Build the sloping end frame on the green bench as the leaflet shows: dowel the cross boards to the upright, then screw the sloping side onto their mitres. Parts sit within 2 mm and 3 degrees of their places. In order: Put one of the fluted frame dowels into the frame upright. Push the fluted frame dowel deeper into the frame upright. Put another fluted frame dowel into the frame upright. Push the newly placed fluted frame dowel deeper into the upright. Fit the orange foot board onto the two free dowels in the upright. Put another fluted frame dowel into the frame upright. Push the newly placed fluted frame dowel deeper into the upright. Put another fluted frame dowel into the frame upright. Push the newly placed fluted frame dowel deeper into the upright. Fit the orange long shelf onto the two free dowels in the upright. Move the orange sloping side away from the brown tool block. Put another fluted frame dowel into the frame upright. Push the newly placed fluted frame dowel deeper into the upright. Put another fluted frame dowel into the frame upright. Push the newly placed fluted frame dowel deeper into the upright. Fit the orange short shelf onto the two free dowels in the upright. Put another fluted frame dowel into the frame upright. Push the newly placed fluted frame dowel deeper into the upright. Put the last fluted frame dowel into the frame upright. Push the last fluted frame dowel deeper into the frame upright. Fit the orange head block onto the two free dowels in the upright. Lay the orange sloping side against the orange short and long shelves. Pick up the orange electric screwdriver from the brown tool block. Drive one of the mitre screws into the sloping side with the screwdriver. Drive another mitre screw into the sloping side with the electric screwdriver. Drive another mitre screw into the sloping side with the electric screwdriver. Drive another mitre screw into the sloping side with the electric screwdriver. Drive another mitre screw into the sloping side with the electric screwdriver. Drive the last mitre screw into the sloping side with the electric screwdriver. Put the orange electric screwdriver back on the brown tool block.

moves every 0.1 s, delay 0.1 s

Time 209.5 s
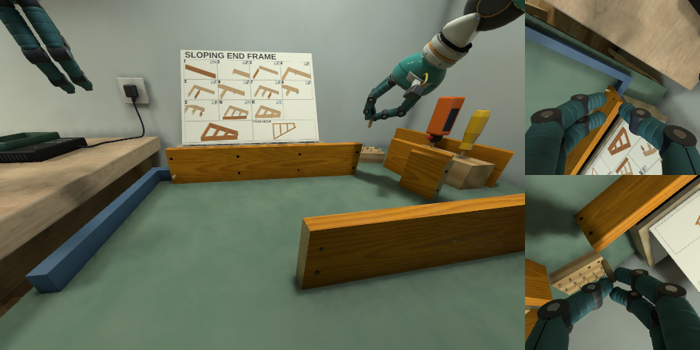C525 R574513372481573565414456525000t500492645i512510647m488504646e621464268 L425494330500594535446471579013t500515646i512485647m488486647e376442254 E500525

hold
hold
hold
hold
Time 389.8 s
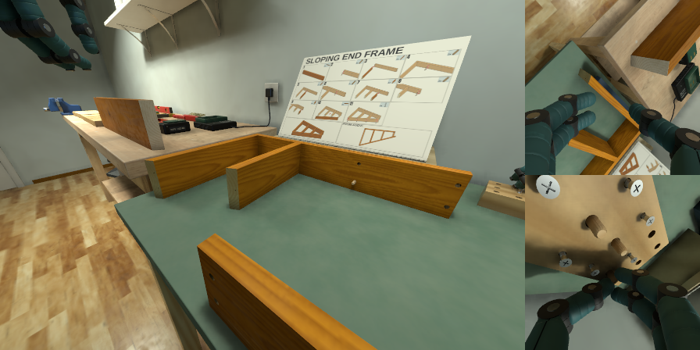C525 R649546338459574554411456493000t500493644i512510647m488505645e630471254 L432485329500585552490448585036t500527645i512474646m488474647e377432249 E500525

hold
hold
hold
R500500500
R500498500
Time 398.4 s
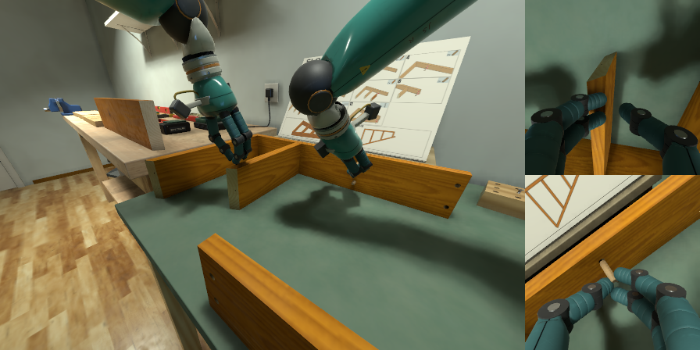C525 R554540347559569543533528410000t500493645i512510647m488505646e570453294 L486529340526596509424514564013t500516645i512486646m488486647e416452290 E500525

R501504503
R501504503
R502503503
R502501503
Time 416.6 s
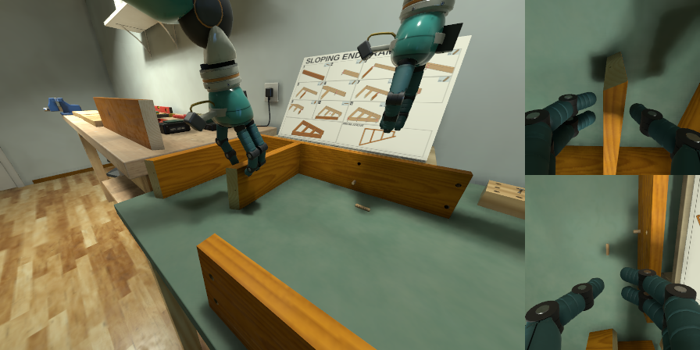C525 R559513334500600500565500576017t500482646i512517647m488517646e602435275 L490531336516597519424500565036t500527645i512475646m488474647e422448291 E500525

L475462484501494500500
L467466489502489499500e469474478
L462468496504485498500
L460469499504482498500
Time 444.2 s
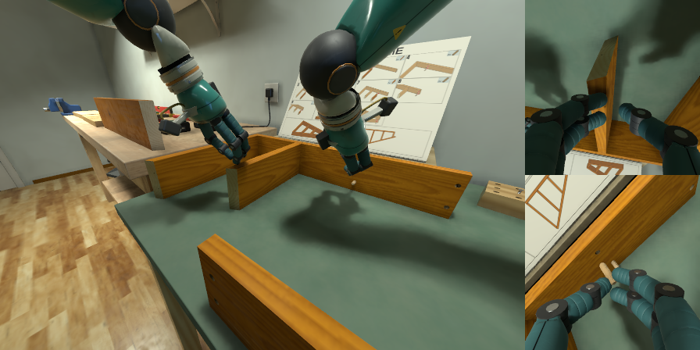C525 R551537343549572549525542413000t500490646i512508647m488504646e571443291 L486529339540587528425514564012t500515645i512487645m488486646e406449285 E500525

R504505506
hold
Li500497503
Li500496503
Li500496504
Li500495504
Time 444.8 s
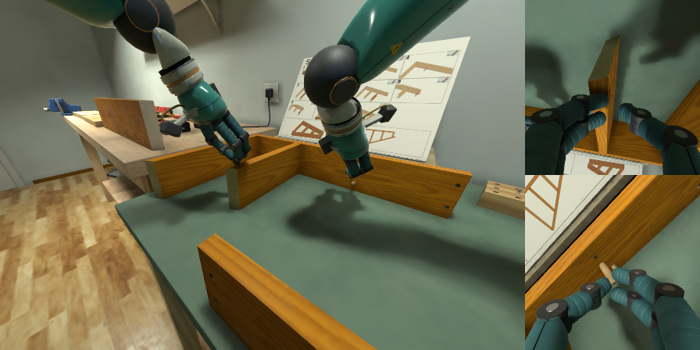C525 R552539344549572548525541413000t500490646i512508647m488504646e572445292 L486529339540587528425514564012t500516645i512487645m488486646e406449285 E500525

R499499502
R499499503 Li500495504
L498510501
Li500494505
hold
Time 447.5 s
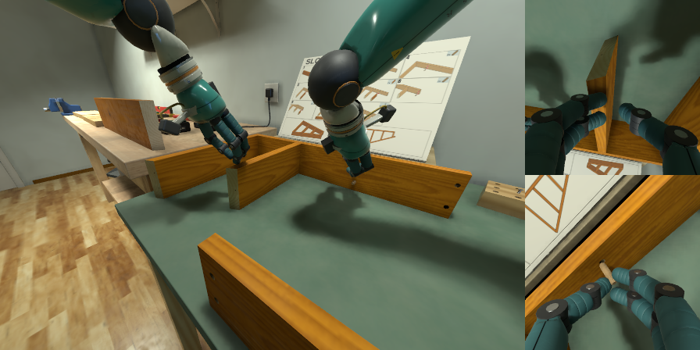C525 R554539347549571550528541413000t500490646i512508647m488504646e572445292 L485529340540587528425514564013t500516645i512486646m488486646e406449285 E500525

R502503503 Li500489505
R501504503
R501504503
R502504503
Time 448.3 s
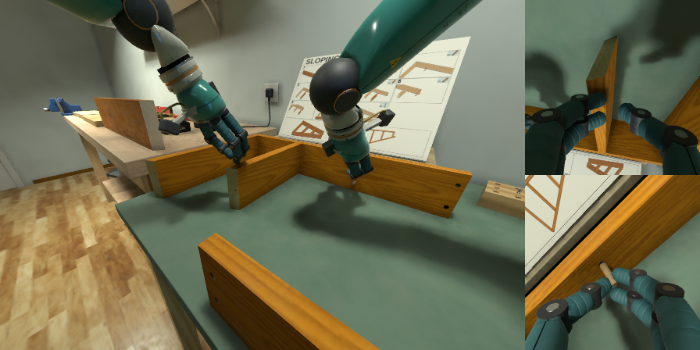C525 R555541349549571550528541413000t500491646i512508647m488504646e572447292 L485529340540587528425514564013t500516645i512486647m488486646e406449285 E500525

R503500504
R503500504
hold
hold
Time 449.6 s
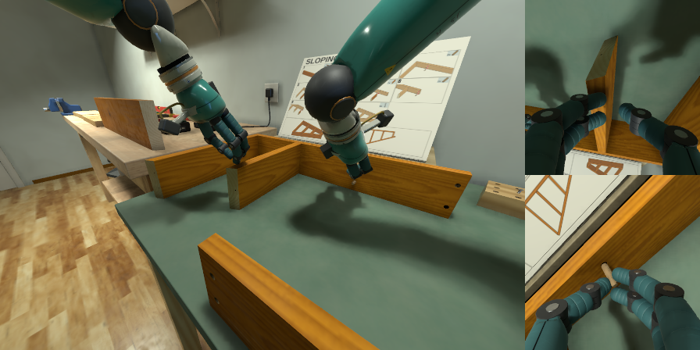C525 R555540348553566553529545415000t500490646i512508647m488505646e570447293 L485529340540587528425514564013t500516645i512485647m488486646e406449285 E500525

hold
hold
hold
R501502501
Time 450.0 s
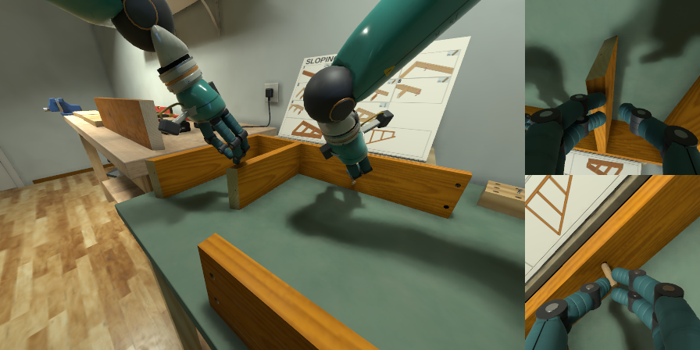C525 R555540348553566553529545416000t500490646i512507647m488505646e569447293 L485529340540587528425514564013t500516645i512485646m488486646e406449285 E500525

hold
hold
hold
R501501501499499500500
R502501501499497500500
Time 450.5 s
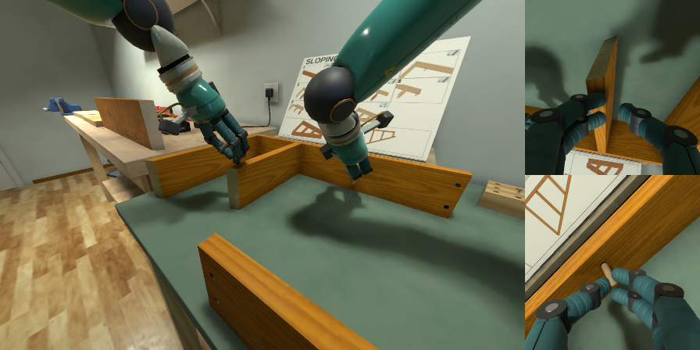C525 R555541348553566553529545416000t500490646i512507647m488505646e569448293 L485529340540587528425514564013t500516645i512485646m488486646e406449285 E500525

R503501501499496501500
R503501501499496501500e511500498
R502501502499497500500
Re508505500 Li500489505
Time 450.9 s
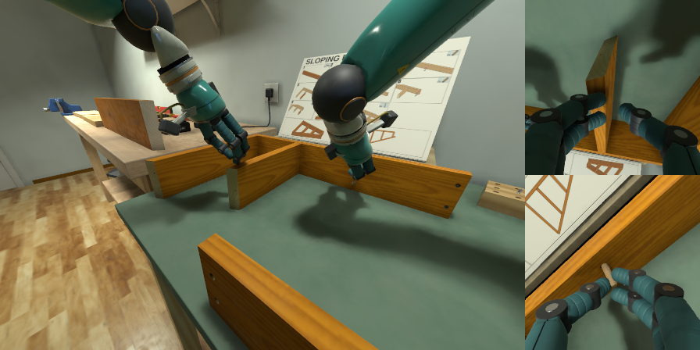C525 R556541348549567555533544417000t500490646i512507647m488505646e572447292 L485529340540587528425514564013t500516645i512485646m488486646e406449285 E500525

R502501503
hold
R502500503i500495498
R502501503
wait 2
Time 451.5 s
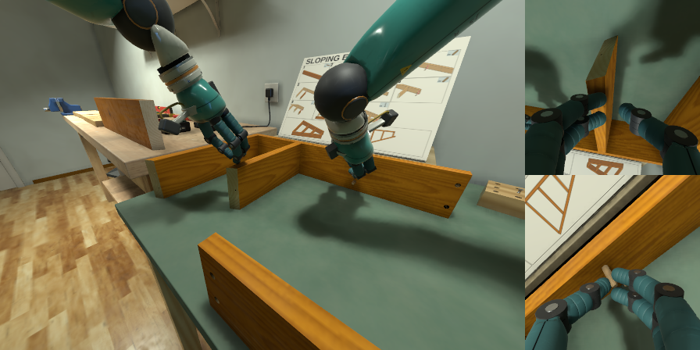C525 R556541349549567555534544417000t500490646i512507647m488505646e575448292 L485529340540587528425514564013t500516645i512485647m488486646e406449285 E500525

Rt500504499i500494498m500499500
R501501503
hold
hold
R501502503
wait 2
R501502503
hold
Li500488504
R501503503
R501502503
hold
R501501503
hold
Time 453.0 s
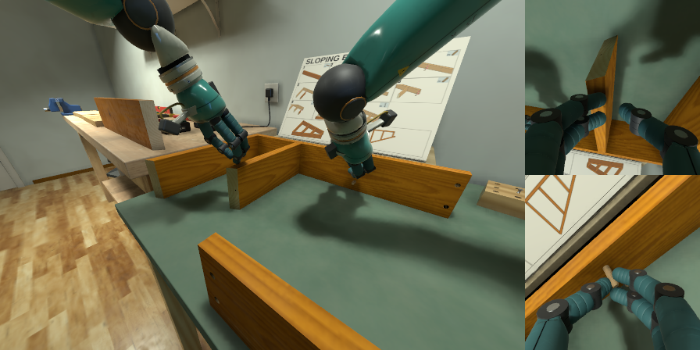C525 R556540349549567555534544417000t500491646i512508647m488504646e574448292 L485529340540587528425514564013t500516645i512485646m488486646e406449285 E500525

hold
R500501504
hold
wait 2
R500502502t500504498i500488495m500498499
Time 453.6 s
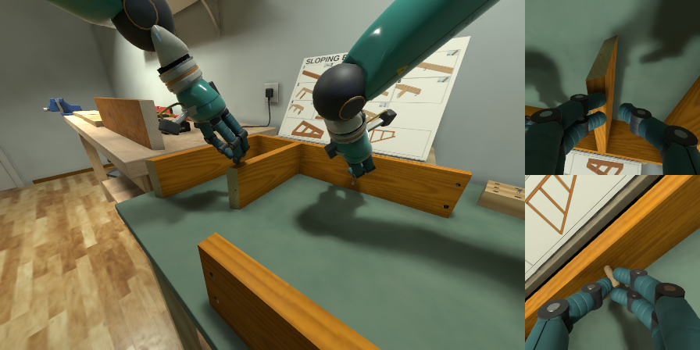C525 R556540350549567555534544417000t500492645i512509648m488504646e574448292 L485529340540587528425514564013t500516645i512485646m488486646e406449285 E500525

R501502500t500507497m500495498
Rt500502499i500496498m500499499
Rt500499500i500502500m500502500
Rt500498500i500503500m500505501 Li500489505
Rt500497500i500504500m500505501
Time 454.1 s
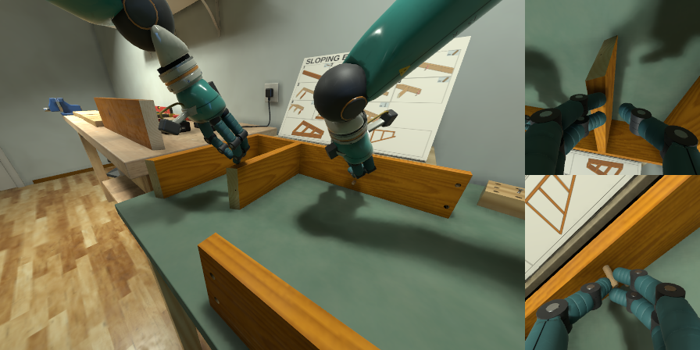C525 R556540349549567555534544417000t500491646i512509647m488504645e574448292 L485529340540587528425514564013t500516645i512485646m488486646e406449285 E500525

Rt500496500i500505500m500506501
Rt500494500i500505500m500507501
Rm500506501
Rt500498500i500501500
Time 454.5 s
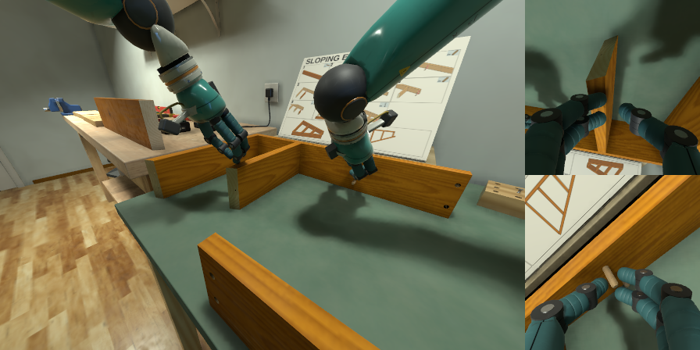C525 R556541349549567555534544417010t500486646i512514647m488511646e574448292 L485529340540587528425514564013t500516645i512486646m488486646e406449285 E500525

hold
R499501501m500502500
R496501497i500500499m500501500
R492501492
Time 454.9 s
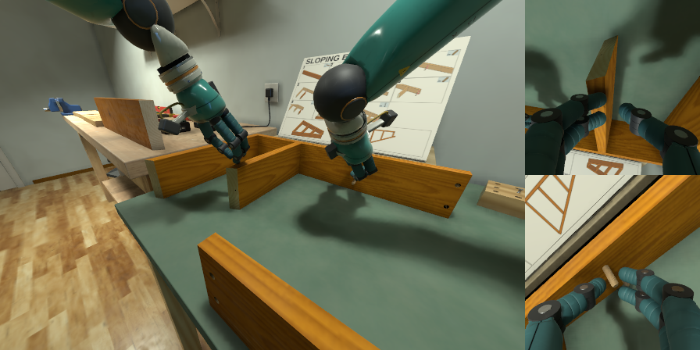C525 R556541349549567555534544417013t500484646i512515647m488514647e574448292 L485529340540587528425514564013t500516645i512486647m488486646e406449285 E500525

R491501491500498500500 Li500488505
R492501494499496500500
R494500499499492500500
R495500503498487500500
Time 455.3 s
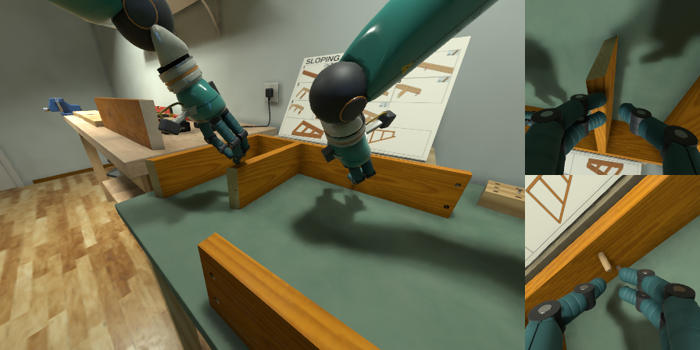C525 R552541346547567557538543418013t500485646i512515646m488514647e573448292 L485529340540587528425514564013t500516645i512485647m488486646e406449285 E500525

R496500505497485500500
R497500505497486500500
R499500503499491500500
hold
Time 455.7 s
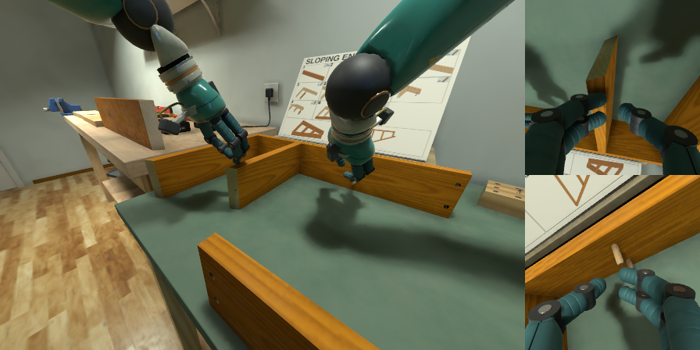C525 R550540347535569563553541426013t500485646i512515646m488514647e577445291 L485529340540587528425514564013t500516645i512485647m488486646e406449285 E500525

hold
hold
R501500503
R502500504
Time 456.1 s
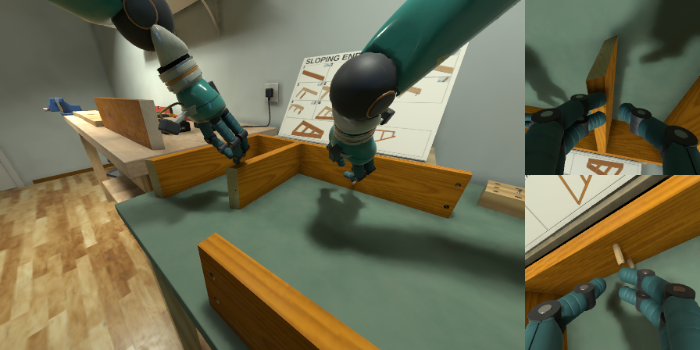C525 R550540347534569564554541427013t500485646i512515646m488514647e578445291 L485529340540587528425514564013t500516645i512485647m488486646e406449285 E500525

R503500505
R504501506
R506501508
R508501509i500499501 Li500488504
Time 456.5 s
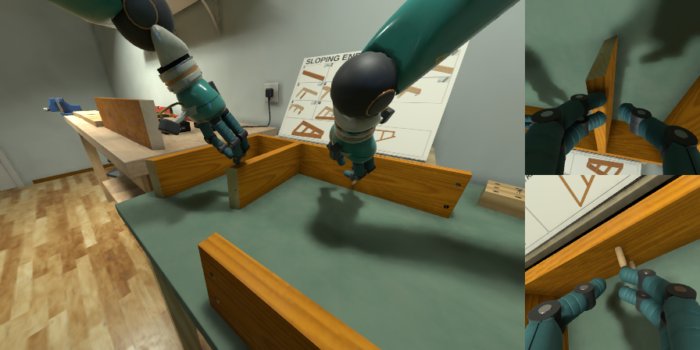C525 R551540348534569564554541427013t500485646i512516646m488514647e579445291 L485529340540587528425514564013t500516645i512485647m488486646e406449285 E500525

R510500511e501498499
R511500513i500498501
R512500514
R514501515i500497501
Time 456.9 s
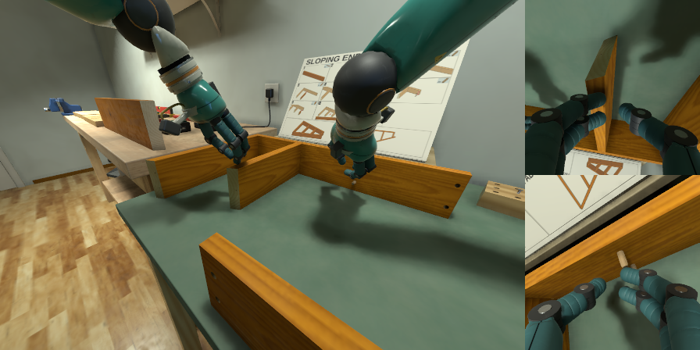C525 R552540350533570563554541426014t500485646i512517646m488514647e579445291 L486529340540587529425514564013t500516645i512485647m488486646e406449285 E500525

R514501515i500496501 Li500489504
R514501515
R514501515
Ri500495502
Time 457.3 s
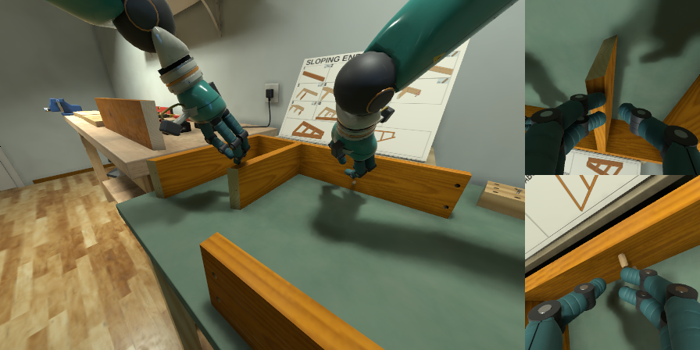C525 R553540351533571563553540426014t500485646i512517646m488514647e580445291 L486529340540587529424514564013t500516645i512485647m488486646e406449285 E500525

hold
Ri500494502
R513501514 L501510500
R511502511i500494501 L501506500499500501500i500490503
R507502508i500493501 L501499500
R502503503 L500489499500500500500
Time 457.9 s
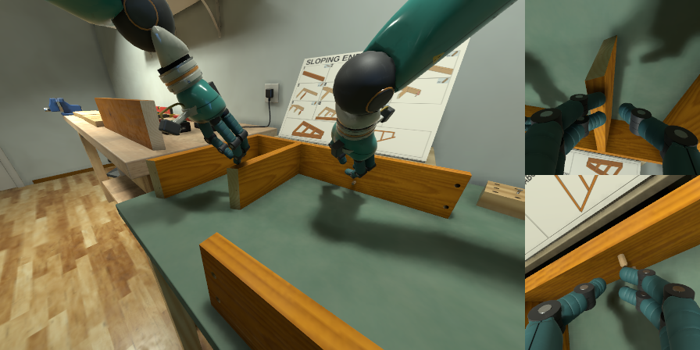C525 R553540350534570562553540426013t500485646i512515647m488514647e580445290 L485528340540587528424514564014t500516645i512484648m488486646e406449285 E500525

R496501497501499499500t500496500i500498501m500504500 L496478500501498500500i500496501
R491492490t500488500i500509500m500512500 L481471497502491501500i500506498
R486479484t500486500i500516499m500514500 L466468492502485502500i500509497e479472477
R489464487 L458467490503482502500e476472472
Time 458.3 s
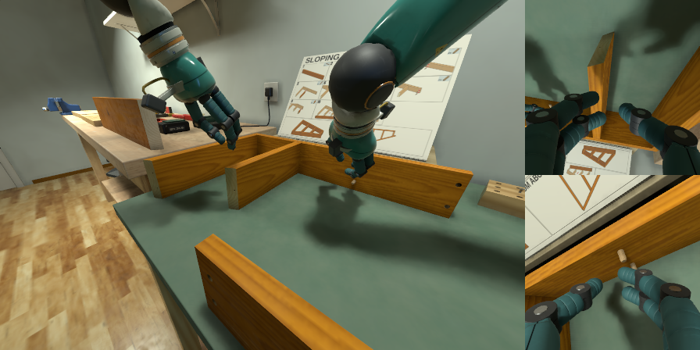C525 R550537347534569563554541426023t500478646i512517648m488520647e578443289 L480518338537587533419512557016t500515645i512479649m488486646e402443280 E500525

R495459493i500509499 L457468490502482502500e477476471
R499464497 L458469491502482503500e477482471
R500476498 L459470492502482503500e479487473
R499486500 L460467494503483503500e481489472
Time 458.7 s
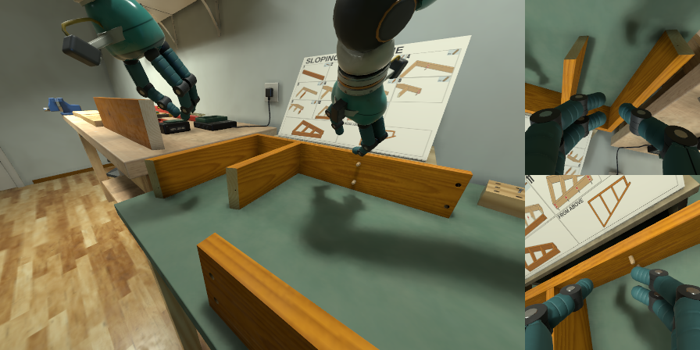C525 R547521344534569563554541426041t500470646i512528647m488528647e580433285 L461504334523586545406507534013t500515645i512485647m488486646e391433268 E500525

L459467494502484503500e484489473
L459470495502484503500
L460470496503485503500
L465483496502488503500
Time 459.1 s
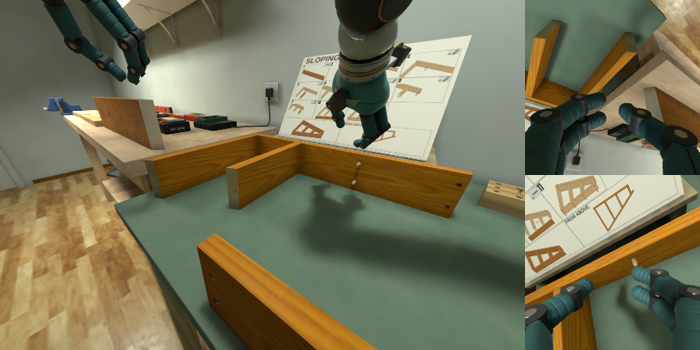C525 R547518344534569564554541426041t500470646i512529647m488529647e581430284 L443490332508585552401502511013t500515645i512485647m488486646e383429255 E500525

L473493498501491502500
L485499499500495501500
hold
L500501500
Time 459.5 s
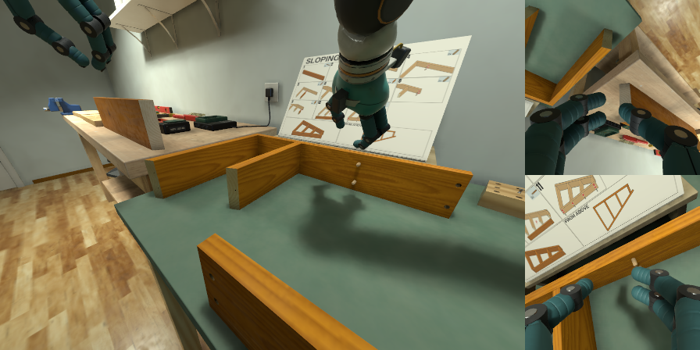C525 R547519344534569563554541426041t500470646i512529647m488529647e581430284 L433487331500584554400500500013t500515645i512485647m488486646e379429249 E500525

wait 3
R500500500 L500501501
hold
L500501500
L500501500
hold
hold
B500501498
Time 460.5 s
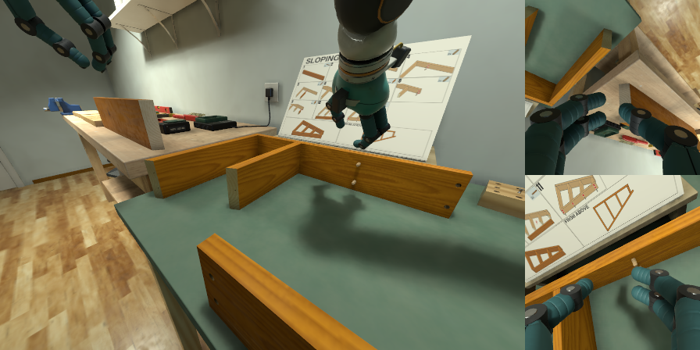C525 R547519344534569563554541426041t500470646i512529647m488529647e580430284 L433487331500584554400500500013t500515645i512485647m488486646e379429250 E500525

B500505493
B499510486
B498515478
B498520471
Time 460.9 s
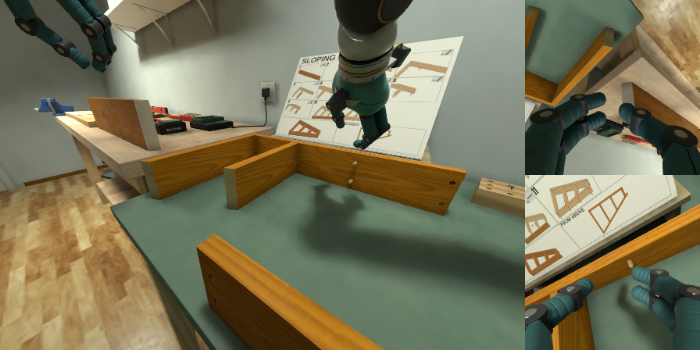C525 R547519344534569563554541426041t500470646i512529647m488529647e580430285 L433487331500584554400500500013t500515645i512485647m488486646e379429249 E500525

R499500499 B498525465
B498529459
B497531455
B497534451
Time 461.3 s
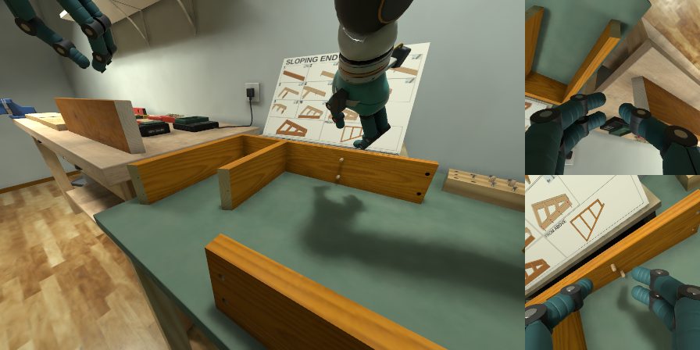C525 R547519344534569563554541426041t500470646i512529647m488529647e581430286 L433487331500584554400500500013t500515645i512485647m488486646e380429248 E500525

B497536448
B498537446
B498537446
B498537447
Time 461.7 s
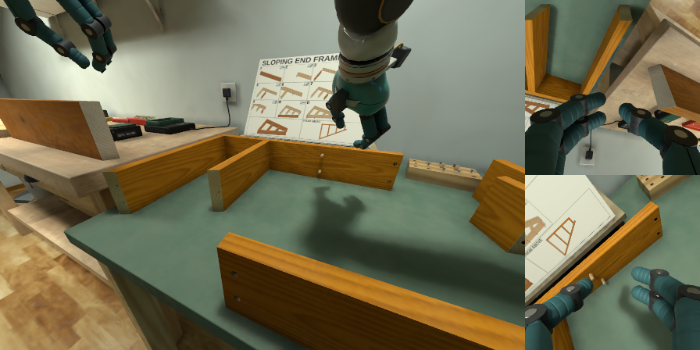C525 R547519344534569564554541427041t500470646i512529647m488529647e581430286 L433487331500584554400500500013t500515645i512485647m488486646e380429248 E500525

B497535449
B497533452
B497531455
B498528460
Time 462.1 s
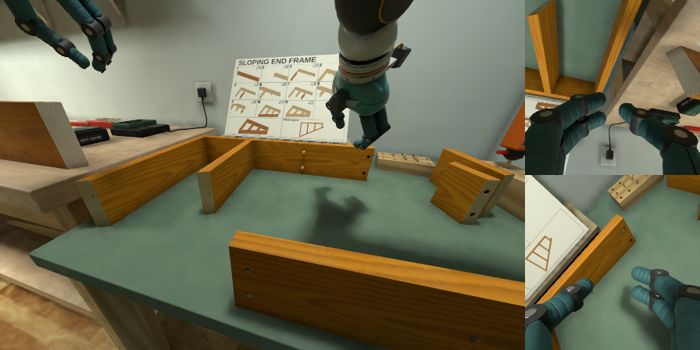C525 R547519344534569564554541426041t500470646i512529647m488529647e581430286 L433487331500584554400500500013t500515645i512485647m488486646e380429248 E500525

B498523466
B498519472
B499514479
B499509487
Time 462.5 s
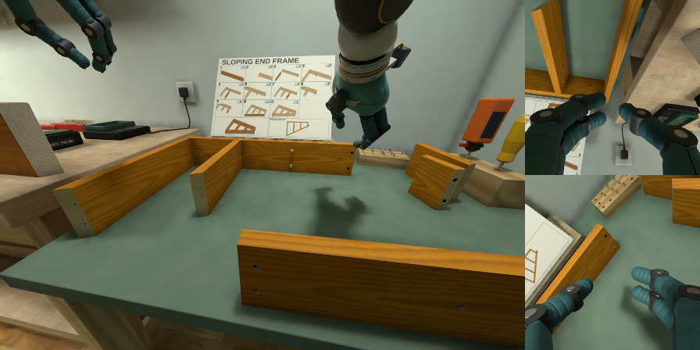C525 R547519344534569563554541426041t500470646i512529647m488529647e581430285 L433487331500584554400500500013t500515645i512485647m488486646e380429249 E500525

B500504495
hold
hold
hold
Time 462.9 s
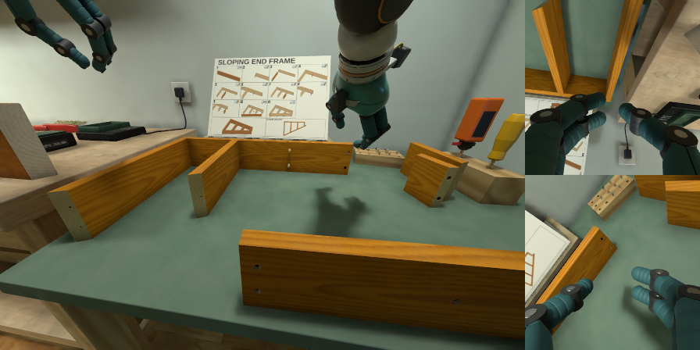C525 R547519344534569563554541426041t500470646i512529647m488529647e580430284 L433487331500584554400500500013t500515645i512485647m488486646e379429250 E500525

hold
hold
R509502506499502504500
R520505513498505509500
